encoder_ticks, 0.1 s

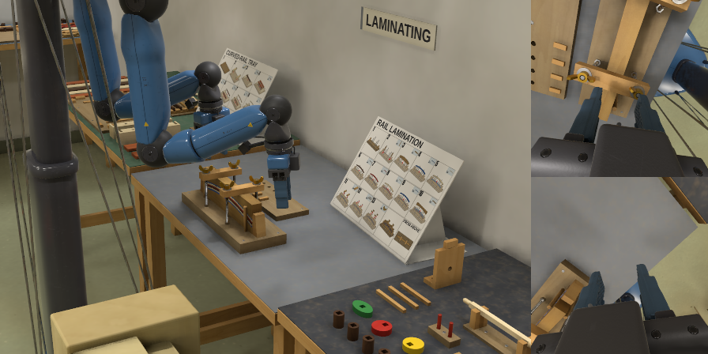R joints 40 -4 121 0 -112 -3, 336 -431 196, 8 -6 -99, -60 -80 1, 44. L joints -44 0 117 0 -112 -39, 338 -31 193, 6 -6 -100, -99 -13 -5, 44. Torso joints 844. Base. Camera -539 -1961 935, 44 82 -36, 88 -47 1
2504,2008,3429,2048,773,2010,44,1551,2051,3375,2049,771,1603,44,844,0,0,2048

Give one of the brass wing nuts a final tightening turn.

2504,2007,3429,2048,773,2010,44,1543,2044,3382,2045,772,1712,44,844,0,0,2048
